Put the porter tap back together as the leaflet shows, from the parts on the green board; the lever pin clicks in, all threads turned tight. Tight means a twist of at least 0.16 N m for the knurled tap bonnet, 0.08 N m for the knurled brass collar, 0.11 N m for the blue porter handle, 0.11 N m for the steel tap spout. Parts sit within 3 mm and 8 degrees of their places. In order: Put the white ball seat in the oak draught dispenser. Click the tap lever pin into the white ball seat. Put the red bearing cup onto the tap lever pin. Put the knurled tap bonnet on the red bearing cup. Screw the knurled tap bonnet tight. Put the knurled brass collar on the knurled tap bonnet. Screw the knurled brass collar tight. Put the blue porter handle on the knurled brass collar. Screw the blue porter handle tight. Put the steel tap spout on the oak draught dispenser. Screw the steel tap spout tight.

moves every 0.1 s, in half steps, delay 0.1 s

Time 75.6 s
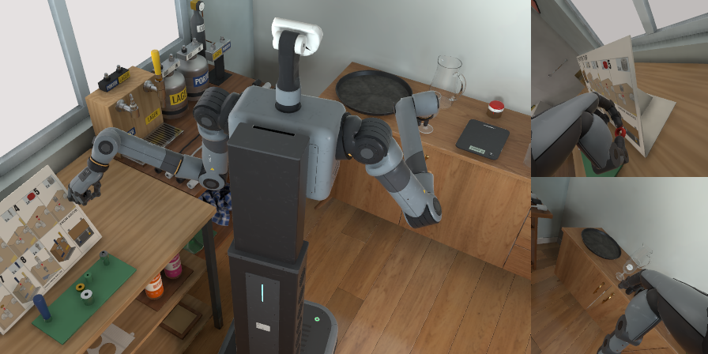C543 R628795625501600500533500594096t517487622i529606623m506607625r482607621e610784521 L355806558500600499581501558005t517470607i525441609m506456565r487459558e455798577

L524450615501526498500
L524448615501526498500
L524444613503528499500
L523442613502530501500
L521442612500532500500
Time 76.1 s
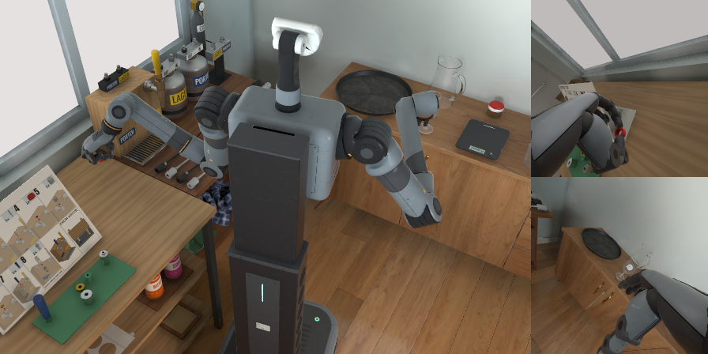C543 R628795625501600500533500594096t517487622i529606623m506607625r482607621e610784521 L362792590500600500594500535005t517470607i525441609m506456565r487459558e457795588

L516444612501536498500
L512444613501542498500e472480541
L511448615503544499500e471478538
L512452617503546499500
L518458619502548501500
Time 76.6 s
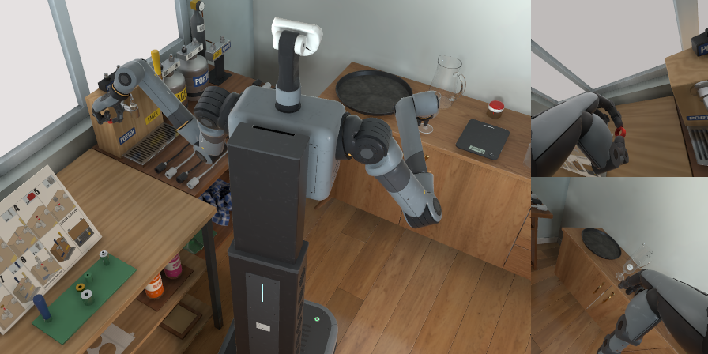C543 R627795625501600500533500594096t517487622i529606623m506607625r482607621e610784521 L366775625500600500600500494005t517470607i525441609m506456565r487459558e450788602

L527468618502548501500
L534480610503544499500
L535490596503536499500
L528496568502524501500
L520500539502514501500
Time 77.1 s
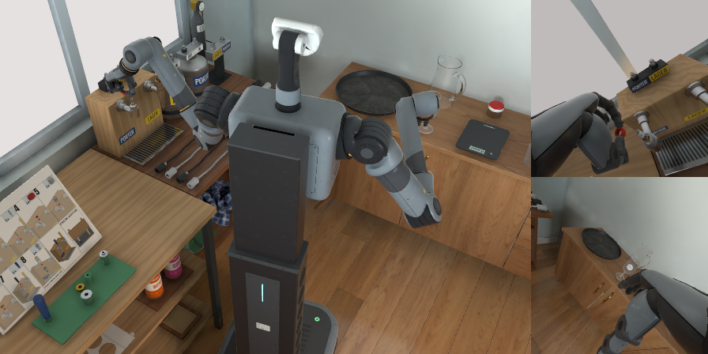C543 R628795625500600500533500594096t517487622i529606623m506607625r482607621e610784521 L374770651500600500592500460005t517470607i525441609m506456565r487459558e450784609

L509502516
L502502505501502498500
hold
hold
Lt502496499i500504498r500499500
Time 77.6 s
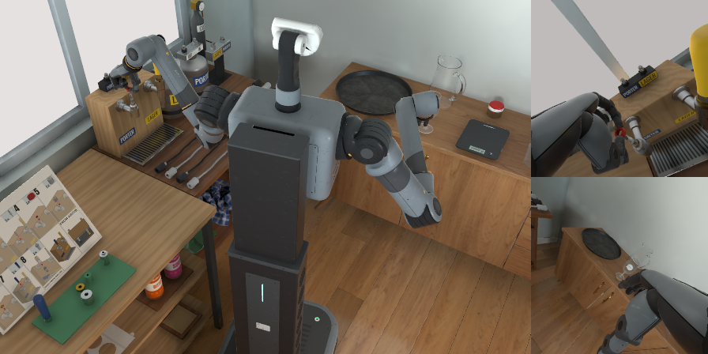C543 R627795625501600500533500594096t517487622i529606623m506607625r482607621e610784521 L376770654500600500590499456005t517470607i525441609m506456565r487459558e452783610

hold
hold
L501504496499500504500
L503512497496500505500
L503516497497500503500
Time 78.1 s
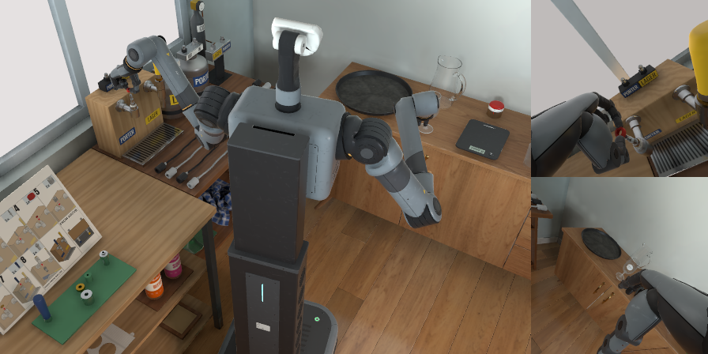C543 R627795625501600500533500594096t517487622i529606623m506607625r482607621e610784521 L376771654499600499590501456005t518470608i525441609m506456565r487458558e452783610

L503516499497500501500
L501516498
L500516500
L500520500
L500526500
